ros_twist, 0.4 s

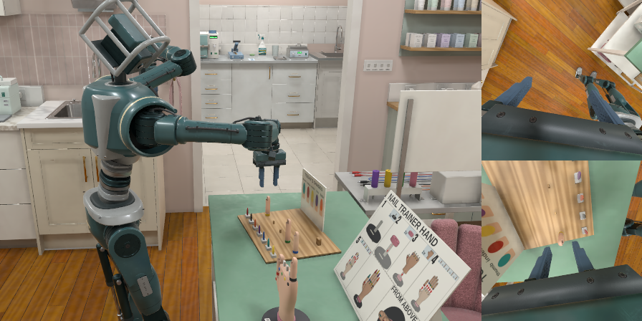R 494 -185 147, 0 0 -100, -97 24 0, 41. L 294 495 376, 0 0 -100, 0 -100 0, 110. Base. Camera -385 -1530 801, 46 82 -33, 87 -49 1

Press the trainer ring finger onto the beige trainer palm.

right_twist: {linear: {x: 0.015, y: 0.032, z: -0.075}, angular: {x: 0.00, y: 0.00, z: 0.00}}
right_gripper: {position: 0.041}
left_twist: {linear: {x: 0.000, y: 0.000, z: 0.000}, angular: {x: 0.00, y: 0.00, z: 0.00}}
left_gripper: {position: 0.110}
cmd_vel: {linear: {x: 0.000, y: 0.000}, angular: {z: 0.000}}
